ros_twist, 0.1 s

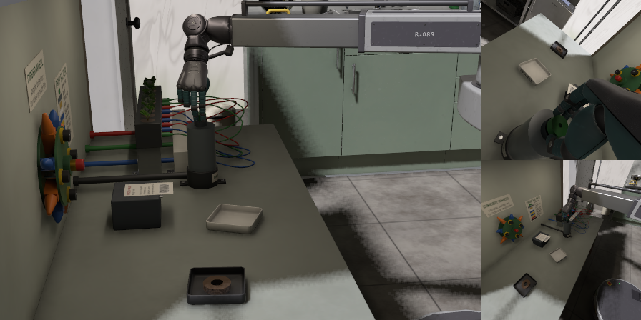R 790 -174 993, 0 -1 -100, 21 98 -1, 30, tips 15 25 122, 24 69 123, 6 71 123, -8 32 78, -18 32 70. Camera 906 1580 1486, -12 -94 -33, -99 13 -2

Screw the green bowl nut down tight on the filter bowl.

twist: {linear: {x: 0.000, y: 0.000, z: 0.000}, angular: {x: 0.02, y: 0.01, z: 0.16}}
gripper: {position: 0.010}
thumb: {thumb_x: 0.000, thumb_y: -0.027, thumb_z: 0.000}
index: {index_x: 0.000, index_y: -0.016, index_z: -0.005}
middle: {middle_x: 0.000, middle_y: 0.000, middle_z: 0.000}
ring: {ring_x: 0.000, ring_y: 0.000, ring_z: 0.000}
little: {little_x: 0.000, little_y: 0.000, little_z: 0.000}
